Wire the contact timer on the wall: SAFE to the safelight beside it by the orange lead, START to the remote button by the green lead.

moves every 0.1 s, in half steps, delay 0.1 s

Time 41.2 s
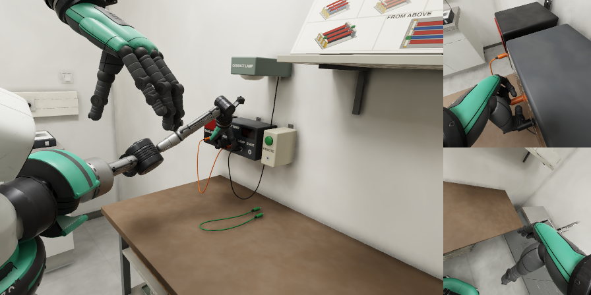C516 R471516346500600501598501479096t515488623i521606624m504606625r487607622l472604602e419509281 L512580532548587511563474427011t517471607i518434607m506456572r490459562l478460555e440572469

L483474483m500500502r500500502l501501503
L465466466t500502500r500500502
L451466447502500499500m500500501l500500502
L441474424506500501500r500501501e384436528
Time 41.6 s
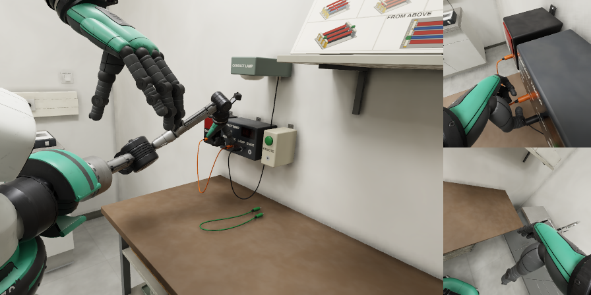C516 R471516346499600501598501479096t515488623i521606624m504606625r487607622l472604602e419509281 L506574525548587512563475427015t517474606i517432607m506456574r490459565l479462558e430568473

L438490402509500506500r500501501l500499501e385434516
L447516388513500510500e407438502
L465532382515498514500e438432491
L492548384515498514500e484436485
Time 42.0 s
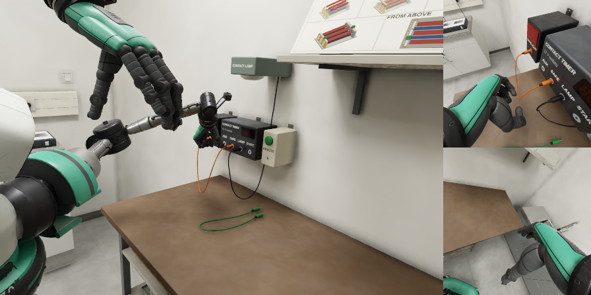C516 R471516346500600501598501479096t515488623i521606624m504606625r487607622l472604602e419509281 L496576504543588521566486426015t517474606i517432607m506456574r490460566l478461559e411554475

L519558391515498514500e527446483
L542566409513500510500e561470485
L557566433509500508500e580512493
L563562454506500505500e586548499
